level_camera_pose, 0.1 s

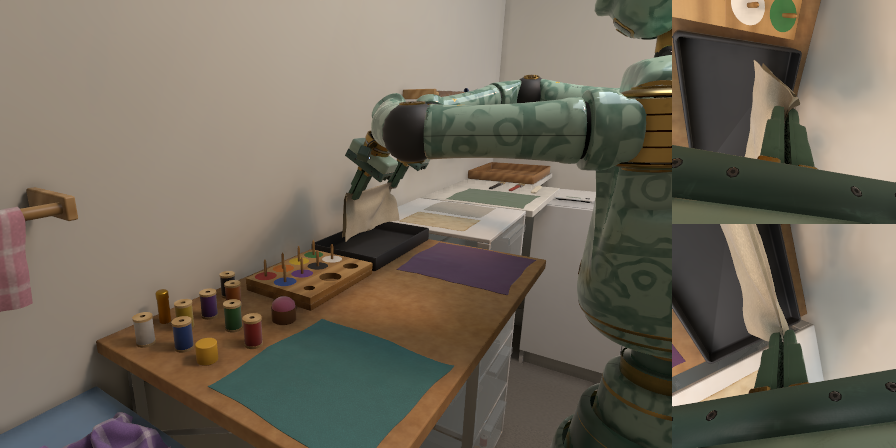R 156 213 1208, -38 88 29, -70 -47 53, 2. L 43 211 1046, -38 88 29, -69 -48 54, 3. Base. Camera 1238, 0 26 96, 100 1 0
R539553552462588529430453553002 L511553511462588529431452554003 B500500500

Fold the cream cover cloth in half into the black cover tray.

R534555556461587530431450552000 L505555516460586531432449553000
